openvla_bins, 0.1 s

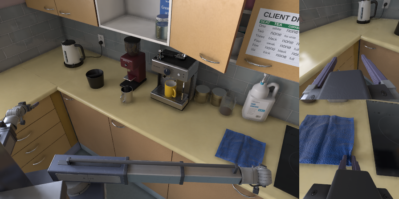R 570 374 1077, 37 20 91, 84 35 -42, 15. L -810 32 1383, -18 -21 96, 98 -13 15, 80. Camera 1906, 0 -76 -65

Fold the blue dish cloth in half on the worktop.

126 127 129 128 128 128 1 128 128 128 128 128 128 255
